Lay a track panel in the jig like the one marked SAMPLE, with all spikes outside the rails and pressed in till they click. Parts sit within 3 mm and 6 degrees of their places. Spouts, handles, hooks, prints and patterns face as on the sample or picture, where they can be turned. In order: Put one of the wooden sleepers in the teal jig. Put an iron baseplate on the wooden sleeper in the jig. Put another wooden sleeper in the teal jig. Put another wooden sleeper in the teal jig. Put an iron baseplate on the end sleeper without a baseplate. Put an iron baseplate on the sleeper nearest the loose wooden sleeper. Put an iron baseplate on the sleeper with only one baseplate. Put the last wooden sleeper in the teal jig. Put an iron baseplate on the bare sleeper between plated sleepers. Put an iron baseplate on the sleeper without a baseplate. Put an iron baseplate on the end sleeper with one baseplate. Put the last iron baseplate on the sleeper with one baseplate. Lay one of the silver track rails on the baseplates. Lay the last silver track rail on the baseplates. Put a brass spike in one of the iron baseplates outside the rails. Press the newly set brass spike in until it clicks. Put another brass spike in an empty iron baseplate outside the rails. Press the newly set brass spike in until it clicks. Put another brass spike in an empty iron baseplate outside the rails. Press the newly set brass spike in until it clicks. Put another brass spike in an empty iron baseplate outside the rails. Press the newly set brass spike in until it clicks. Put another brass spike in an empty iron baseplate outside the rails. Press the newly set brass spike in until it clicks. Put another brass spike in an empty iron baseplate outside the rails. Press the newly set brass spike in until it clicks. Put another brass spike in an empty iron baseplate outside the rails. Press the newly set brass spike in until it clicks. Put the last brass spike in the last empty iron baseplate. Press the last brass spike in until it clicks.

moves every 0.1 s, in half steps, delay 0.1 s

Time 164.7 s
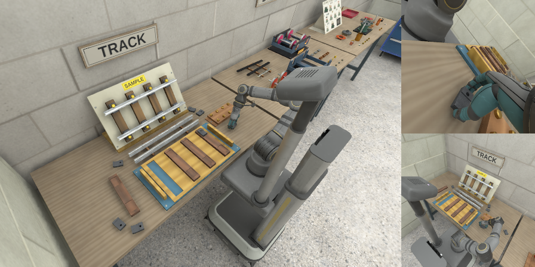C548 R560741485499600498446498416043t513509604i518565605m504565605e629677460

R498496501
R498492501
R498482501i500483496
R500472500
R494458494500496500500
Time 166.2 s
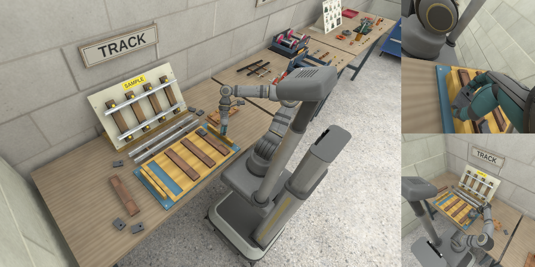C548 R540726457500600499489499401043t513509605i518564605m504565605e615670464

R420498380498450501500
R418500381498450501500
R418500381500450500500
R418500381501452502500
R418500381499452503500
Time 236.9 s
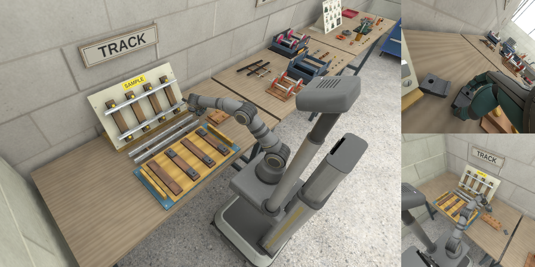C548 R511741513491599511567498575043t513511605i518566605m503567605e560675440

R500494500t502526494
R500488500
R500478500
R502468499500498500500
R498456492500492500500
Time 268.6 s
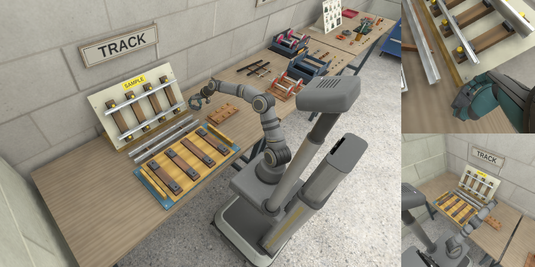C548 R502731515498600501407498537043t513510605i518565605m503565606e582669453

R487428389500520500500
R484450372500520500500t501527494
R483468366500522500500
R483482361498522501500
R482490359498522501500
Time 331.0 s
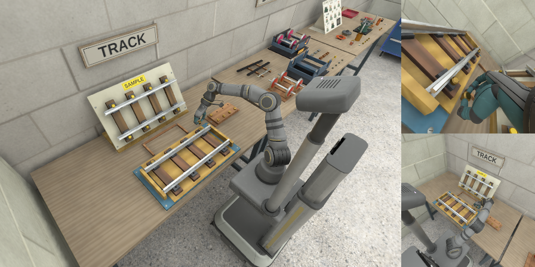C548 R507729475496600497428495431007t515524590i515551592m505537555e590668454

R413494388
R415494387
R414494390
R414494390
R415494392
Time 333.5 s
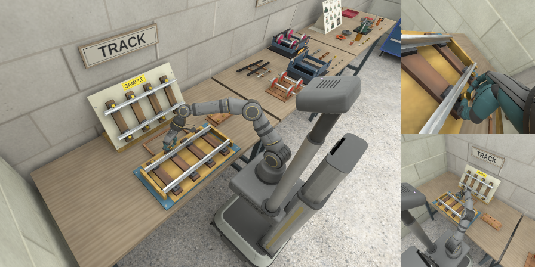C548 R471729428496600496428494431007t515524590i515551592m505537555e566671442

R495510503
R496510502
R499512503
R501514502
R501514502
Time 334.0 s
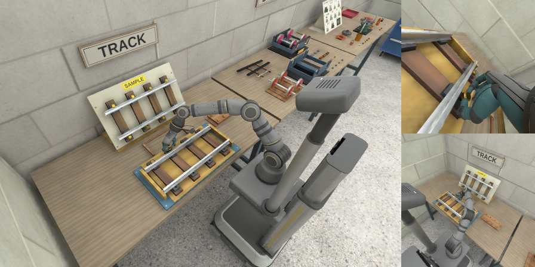C548 R470731429496600496428494431007t515524590i515551592m505537555e565672443

hold
hold
hold
hold
R503500501t500501500i500497499
R503502501t501500500i500499500
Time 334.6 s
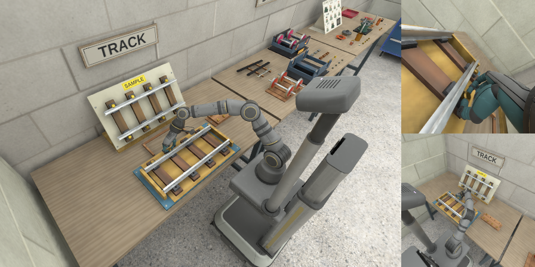C548 R470733429496600496428494431007t515524590i515551592m505537555e565673443

R501500502t500499500i500501500
R501496502t499498500i500502500
R501494502t499497499i500502499
R500490500t499497500i500503500
R500484500t499496500i499506500m500500503
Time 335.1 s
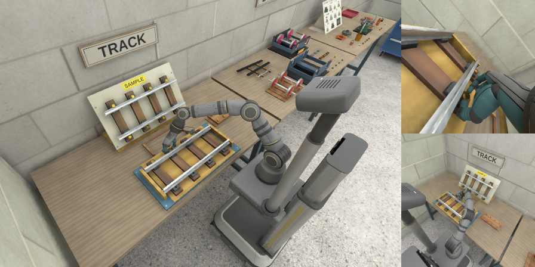C548 R470733429496600496428494431011t514522590i515554592m505537555e565673443

R497478495t500498500m500500505
R491480487t500499500m500500505
R483488477m500500505
R483498477
R489508483
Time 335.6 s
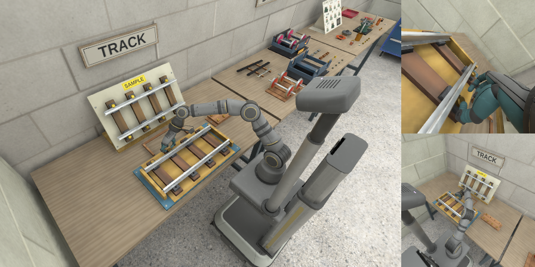C548 R468730427496600496428494431016t514519591i514559592m505537560e564673442

R496518493
R499526498
R501528502
R500534500
R500534500
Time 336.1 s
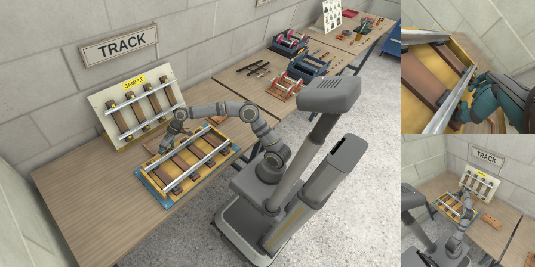C548 R467732425496600496428494431015t514520589i514559592m505537562e563674441

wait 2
Rt501497505
hold
Rt501496506
R495516498t501495507
R495496498
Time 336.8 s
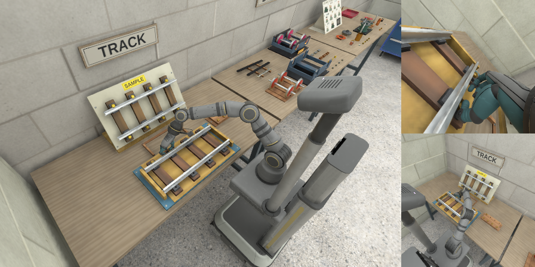C548 R468732425496600497428495431014t513522587i514559592m505537562e563674441

R499482503t501494507
R506476511t501494506
R524476535
R548482563t500499500
R568492590t499503497
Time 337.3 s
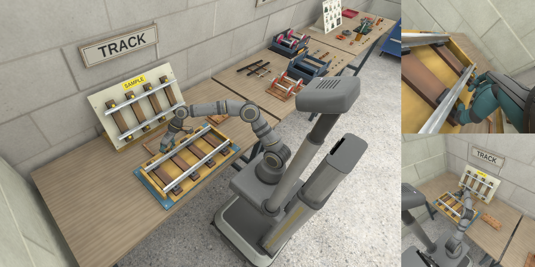C548 R469729427496600496428495431020t515515594i514559592m505537562e564673441

R583498609t499504496
R590500617
R592500621
R591500619
R591502619
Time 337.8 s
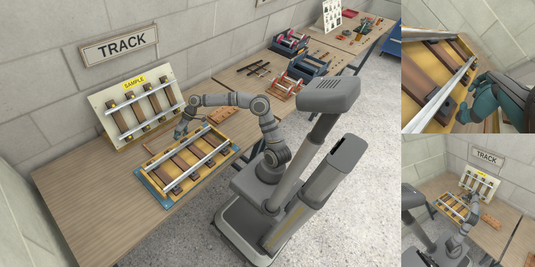C548 R486728449495600496428494431016t514519591i514559592m505537562e577668448

R591504619
R591502619
R590502617
R590502617
R590506617
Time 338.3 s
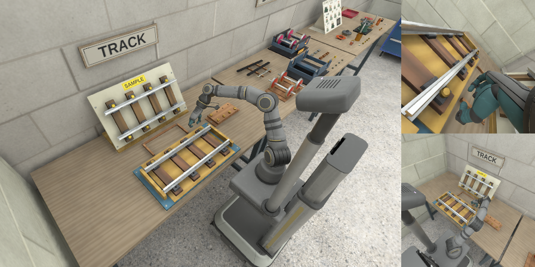C548 R504729473495600496428494431016t514519590i514559592m505537562e587668454

R590506617
R589510615
R585514613
R572522597
R553530571
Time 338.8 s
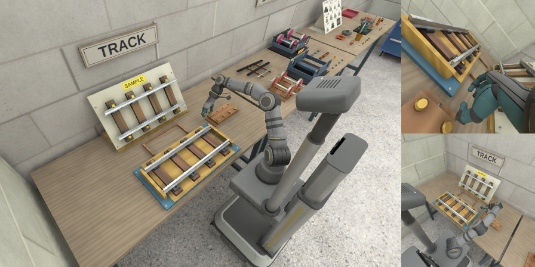C548 R522731496495600496428494431016t514519590i514559592m505537562e592673461

R532528542
hold
R507508508502500499500
hold
hold
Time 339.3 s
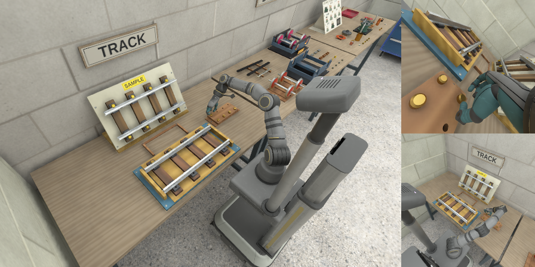C548 R527735504496600496428494431016t514519590i514559592m505537562e594678465

hold
hold
hold
R499500498
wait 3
R499510498
R498520496
R498526496
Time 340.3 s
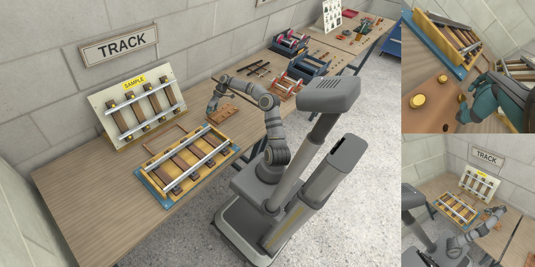C548 R527735504496600497428495431016t514519590i514559592m505537562e594678465

R499522498
R500514500
hold
hold
hold
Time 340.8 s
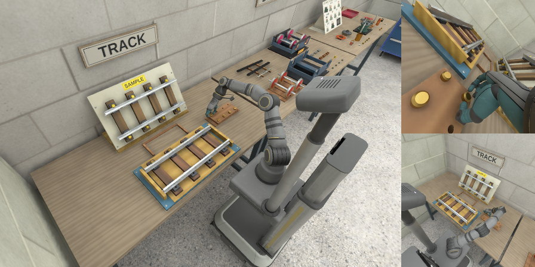C548 R527739503496600497428495431016t514519590i514559592m505537562e594679465

hold
Rt501504500i501494500
hold
hold
Rt500503500i500494500
Ri500494500
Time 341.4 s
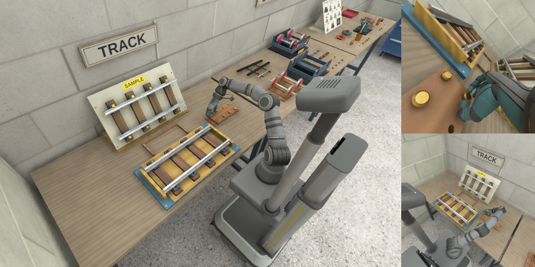C548 R527739503496600497428495431010t514523591i515554592m505537562e594679465

Rt500502500
Rt500500499i500498498
Rt501503498i501497497m500500498
Rm500500497
Rt501505498i501495498
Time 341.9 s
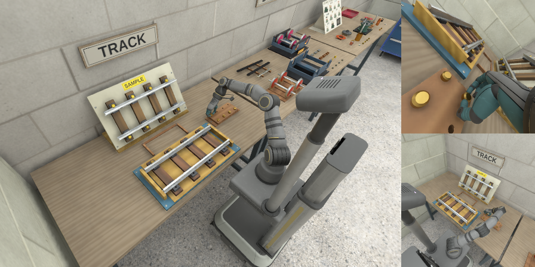C548 R527739503496600497428495431008t515523590i515551592m505537561e594679465

R500496500t500503499m500500497
R500492500m500500497
R500484500
R500474500
R492468490m500500498
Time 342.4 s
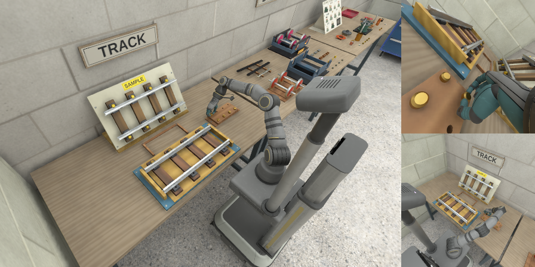C548 R527738503496600497428495431007t515524591i515551592m506537557e594679465

R482468471
R466474446
R451480424
R440482408
R434484397
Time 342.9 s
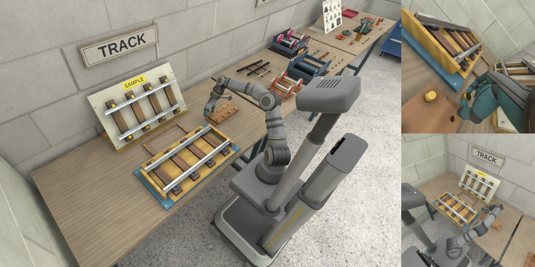C548 R521733494496600497428495431007t515524591i515551592m506537555e593674462

R431486392
R430486390
R429488388
R429488388
R430488390
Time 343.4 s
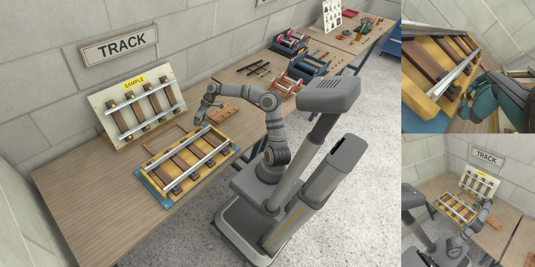C548 R507730473496600497428495431007t515524591i515551592m506537555e590667454

R431488392
R436488401
R445490412
R458494432
R473502455
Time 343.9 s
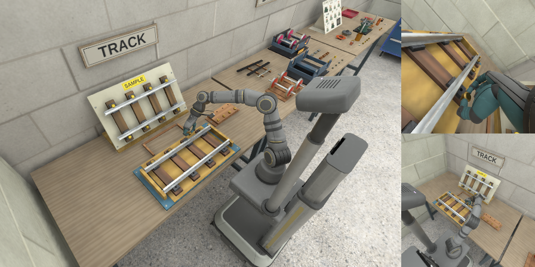C548 R494728452496600497428495431007t515524591i515551592m506537555e584664447

R485508476
R492506490
hold
R500500500
hold
hold
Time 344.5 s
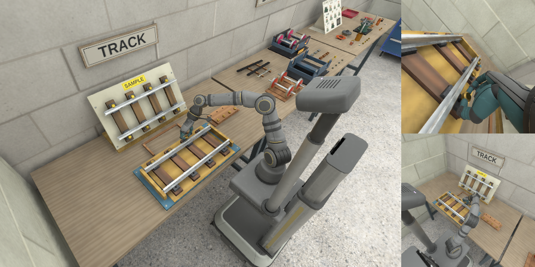C548 R491729447496600497428495431007t515524591i515551592m506537555e582665446

hold
hold
hold
R502498504
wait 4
R500502500
R499506498
R496508497
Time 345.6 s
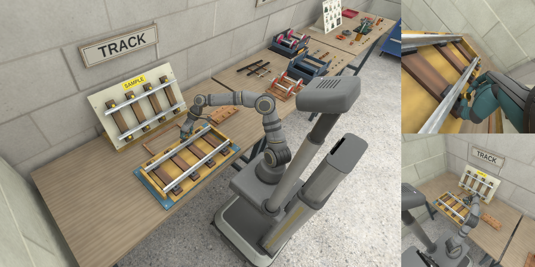C548 R491729448496600497428495431007t515524591i515551592m506537555e582665446

R496510497
R497512499
R500514500
R501514502
R501514502
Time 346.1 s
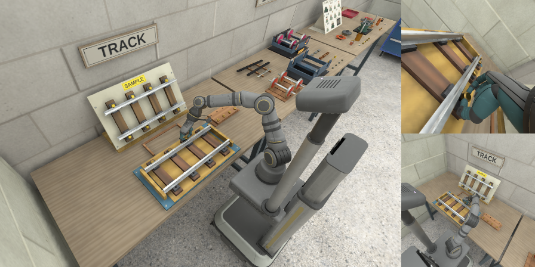C548 R490731447496600497428495431007t515524591i515551592m506537555e581665447

hold
hold
hold
hold
R500500500t499502499i500497499
Rt499500500i500499500
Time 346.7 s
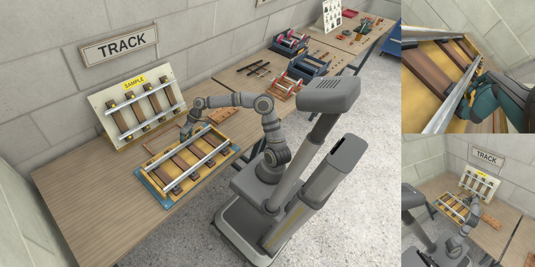C548 R490733447496600497428495431007t515524591i515551592m506537555e581666448

Rt500499500i500501500
Rt500498500i500502500
R501496502t500497500i500502500
R501492502t500497500i500503500
R500482500t499495499i499507499m500500503
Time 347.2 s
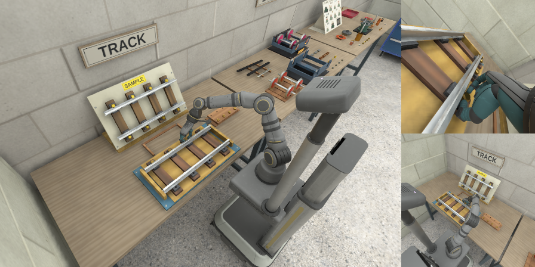C548 R490733447496600497428495431011t515522591i515553593m506537555e581666448

R498476496t499498500i499506499m500500505
R489478488m500500505
R481488478t500501500i500501500m500500504
R482500480m500500503
R488508486
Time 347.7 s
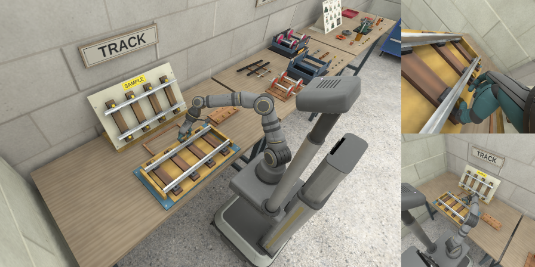C548 R488730445496600497428495431016t514519591i514559592m506537561e580665446

R494518494
R499524498
R500528500
R500532500
Rt500499502
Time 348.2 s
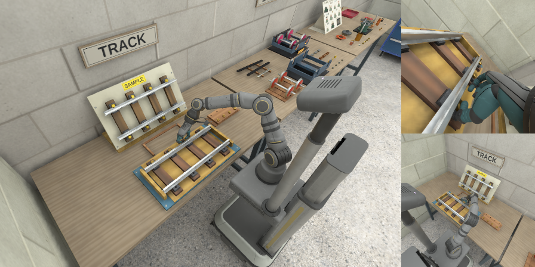C548 R487732444496600497428495431015t514520588i514559592m506537562e579666447

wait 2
Rt501498505
Rt501497505
Rt501497506
R496514497t501496506
R496496497
R497482499t501496507
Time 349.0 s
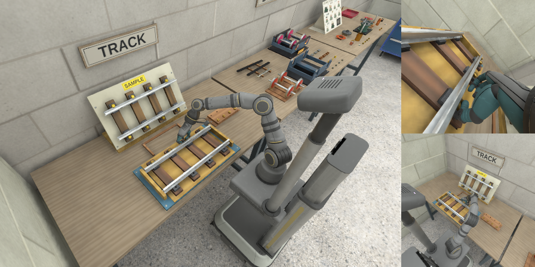C548 R488732444496600498428496431014t514521588i514559592m506537562e579666446

R500474504t501495506
R509464520498502501500
R521458543498506501500t500500499
R530454563498510501500t500503497
R537454575498512501500t500503496
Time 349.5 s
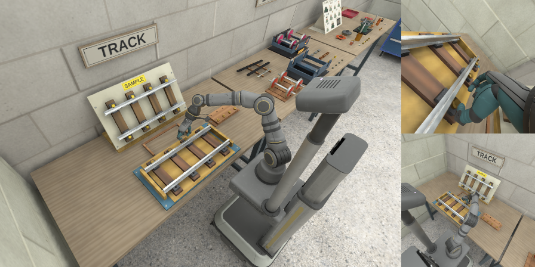C548 R489726447496600497427495432019t514517594i514559592m506537562e580665446

R535458572500510500500
R527466558500508500500
R520476539500506500500
hold
R506496511
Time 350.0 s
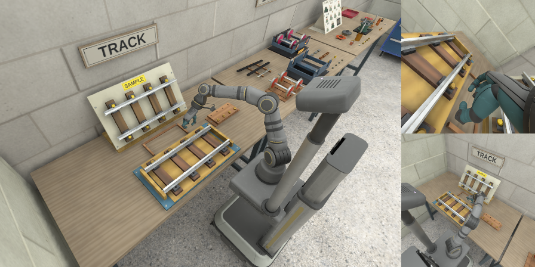C548 R495719459496600497423494437016t515519591i514559592m506537562e585663446

hold
hold
hold
B499500500
B491500500
B476500500
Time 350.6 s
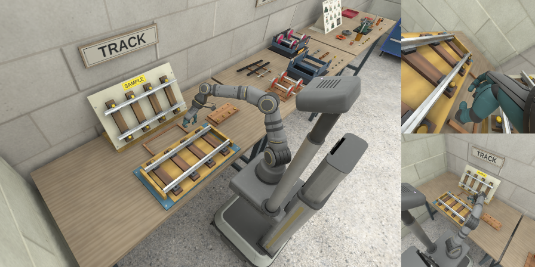C548 R495719460496600497422494437016t515519591i514559592m506537562e585663446

B460500500
B449500500
B446500500
B450500500
B462500500
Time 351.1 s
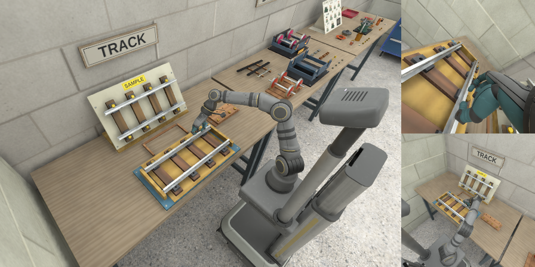C548 R511719444496600497422494437016t515519591i514559592m506537562e602663428

B479500500
hold
hold
hold
hold
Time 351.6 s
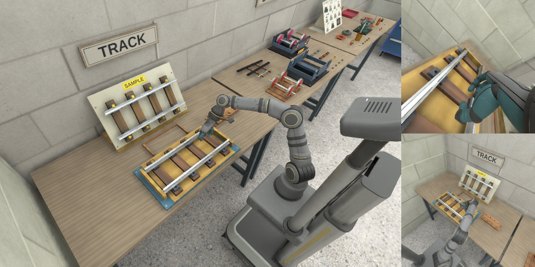C548 R516719438496600497422495437016t515519591i514559592m506537562e606663425

hold
hold
R509502516500502500500
R517504534501506502500
R530510563504510503500
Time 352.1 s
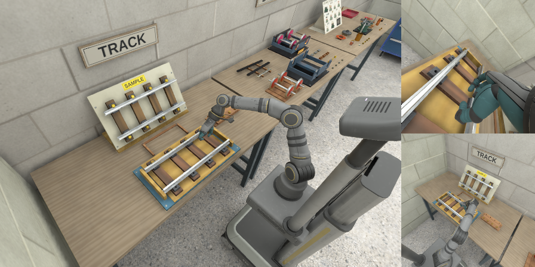C548 R516719439496600497422495438016t515519591i514559592m506537562e606663425

R541514587504514503500
R552518606504516503500
R559520618504518503500
R561522624506518503500
R561522624506518503500
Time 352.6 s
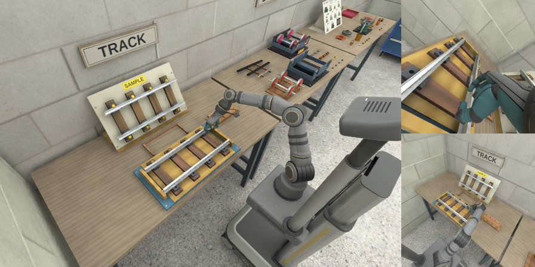C548 R525722458493600500416494446016t515519591i514559592m506537562e610664428

R560522625506520503500
R559522623506520503500
R560524625508520502500
R560526622508520502500
R558530617507518501500
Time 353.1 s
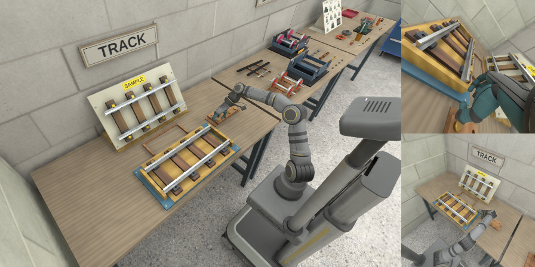C548 R539727486491599506409495459016t515519591i514559592m506537562e614671437

R553534608505518502500
R539536583505514502500
R526536556
R514526529503506501500
hold
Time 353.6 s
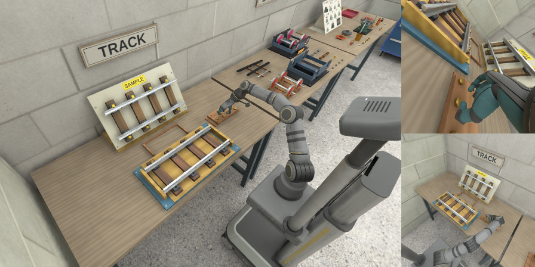C548 R546734502491599509406495467016t515519591i514559592m506537562e615678443

hold
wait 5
R499498498
hold
hold
hold
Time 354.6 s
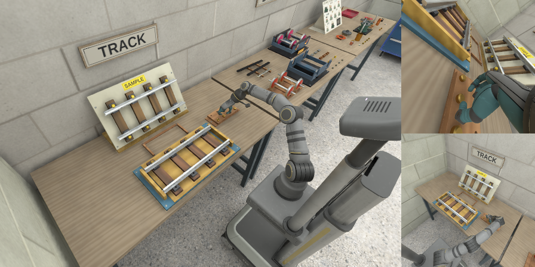C548 R547735502491599510406495468016t515519591i514559592m506537562e616678444

R500512500
R500522500
R501528502
R501524502
hold
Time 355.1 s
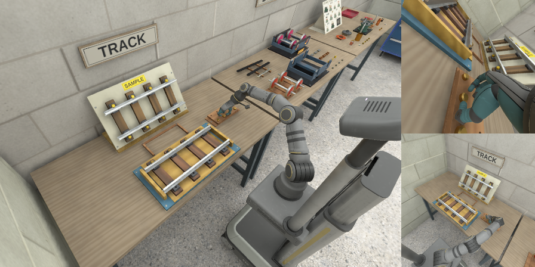C548 R546738502491599510406495468016t515519591i514559592m506537562e616679444

hold
R500502500
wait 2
Rt500504500i501495500
hold
Ri500495500
